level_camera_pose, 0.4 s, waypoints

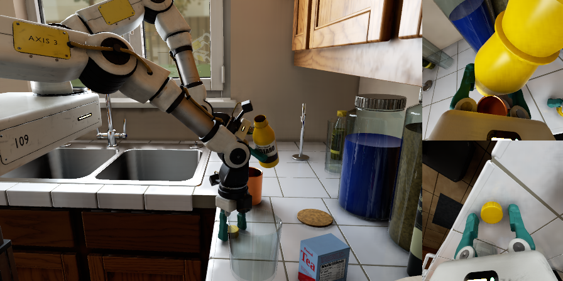R 45 397 643, 0 100 0, 71 0 70, 52. L 141 234 773, 87 47 -14, -40 53 -75, 55. Camera 415, 0 27 96, 100 2 0
R511599411500600500571500570052 L535558443587547486460553425055

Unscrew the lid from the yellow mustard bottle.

R499588403502599517579488560072 L528562428577563494448558437046
